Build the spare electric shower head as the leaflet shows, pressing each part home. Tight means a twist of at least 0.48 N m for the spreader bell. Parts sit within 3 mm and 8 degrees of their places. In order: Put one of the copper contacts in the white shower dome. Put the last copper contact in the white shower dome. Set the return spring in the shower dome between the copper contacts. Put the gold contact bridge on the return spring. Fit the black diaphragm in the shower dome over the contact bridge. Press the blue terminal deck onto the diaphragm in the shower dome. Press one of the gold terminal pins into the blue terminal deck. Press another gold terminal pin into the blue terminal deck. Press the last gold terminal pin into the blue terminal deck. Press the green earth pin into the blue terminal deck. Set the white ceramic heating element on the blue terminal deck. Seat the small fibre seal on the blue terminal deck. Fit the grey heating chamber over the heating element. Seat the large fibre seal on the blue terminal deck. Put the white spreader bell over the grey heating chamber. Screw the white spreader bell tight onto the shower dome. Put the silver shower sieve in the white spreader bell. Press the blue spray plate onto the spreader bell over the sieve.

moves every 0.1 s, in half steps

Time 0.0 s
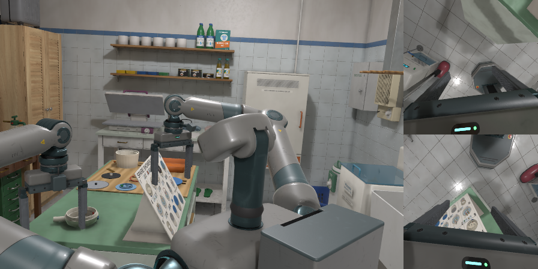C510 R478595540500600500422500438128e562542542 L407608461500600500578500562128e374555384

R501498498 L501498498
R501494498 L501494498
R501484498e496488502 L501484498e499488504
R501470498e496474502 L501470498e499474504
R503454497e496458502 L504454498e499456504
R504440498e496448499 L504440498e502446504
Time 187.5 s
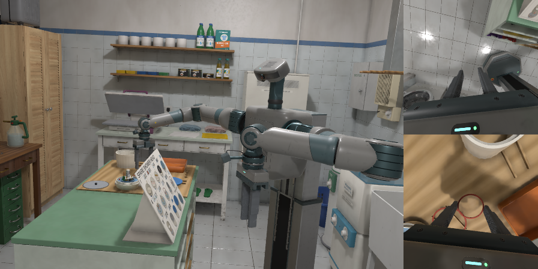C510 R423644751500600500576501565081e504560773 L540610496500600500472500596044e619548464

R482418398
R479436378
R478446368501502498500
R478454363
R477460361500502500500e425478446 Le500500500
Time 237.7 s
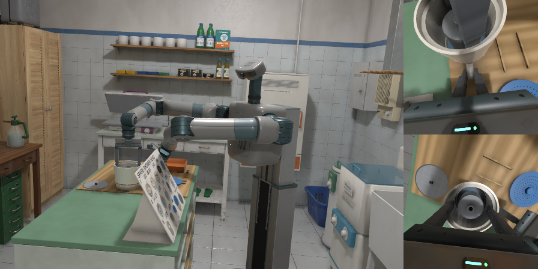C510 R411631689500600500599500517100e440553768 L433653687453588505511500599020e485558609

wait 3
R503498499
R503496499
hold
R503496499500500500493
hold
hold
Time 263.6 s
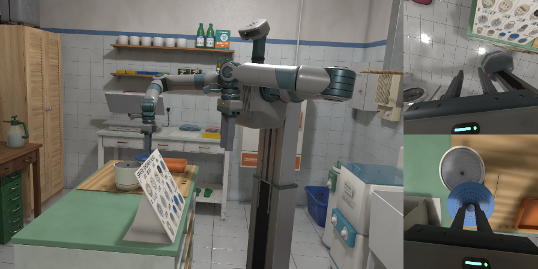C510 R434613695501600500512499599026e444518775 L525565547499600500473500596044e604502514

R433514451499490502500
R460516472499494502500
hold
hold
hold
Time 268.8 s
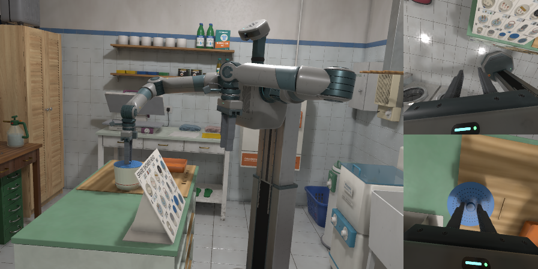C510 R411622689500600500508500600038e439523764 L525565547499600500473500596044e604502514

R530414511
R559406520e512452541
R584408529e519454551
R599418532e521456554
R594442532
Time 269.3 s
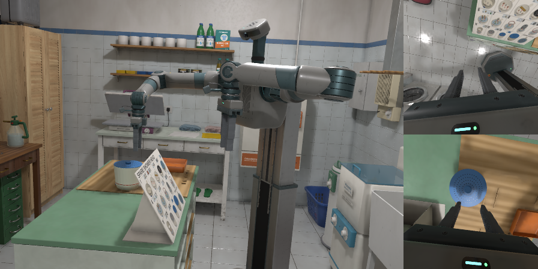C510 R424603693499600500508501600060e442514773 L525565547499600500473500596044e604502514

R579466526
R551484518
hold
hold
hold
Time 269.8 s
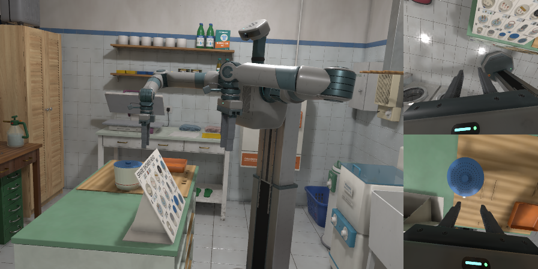C510 R432600696500600500508500600060e445512778 L525565547499600500473500596044e604502514

hold
hold
hold
hold
hold
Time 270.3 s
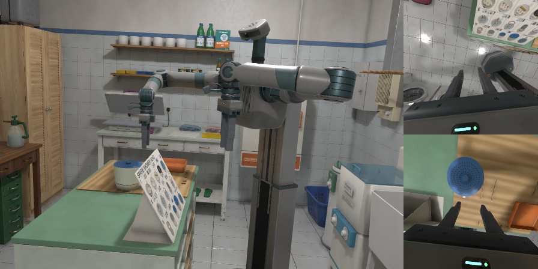C510 R433600696500600500508500600060e445512778 L525565547499600500473500596044e604502514

hold
hold
hold
hold
hold
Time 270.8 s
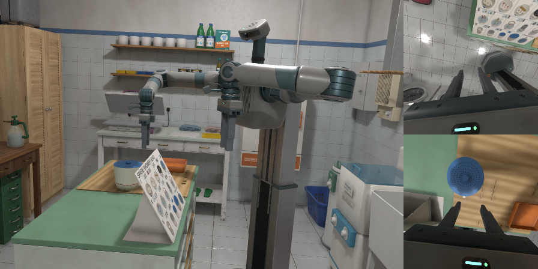C510 R433600696500600500508500600060e445512778 L525565547499600500473500596044e604502514

done
